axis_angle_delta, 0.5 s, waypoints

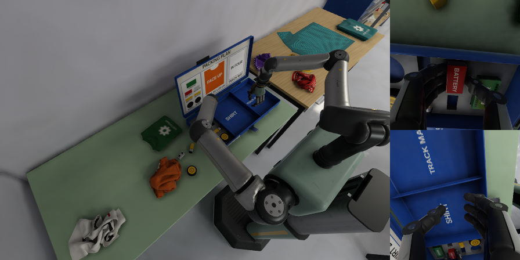R 510 -339 150, -1 0 -100, -99 13 1, 34, tips 0 -27 145, 23 25 147, 0 25 147, -23 25 147. L 600 23 35, 0 0 -100, 100 2 0, 30, tips 0 25 145, 23 -22 146, 0 -22 146, -23 -22 146. Base. Camera 170 489 1053, 39 -35 -85, -64 -77 3

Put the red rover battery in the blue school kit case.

right position: 0.0 0.0 0.0; gripper: 3.4; thumb: 0.0 0.0 0.0; index: 0.0 0.0 0.0; middle: 0.0 -0.1 0.0; ring: 0.0 -0.1 0.0
left position: -0.1 0.0 0.0; rotation: -0.10 -0.98 0.14 0.1; gripper: 3.1; thumb: 0.0 0.1 0.0; index: 0.0 -0.1 0.0; middle: 0.0 -0.1 0.0; ring: 0.0 -0.1 0.0
base: 0.0 0.0 0.0
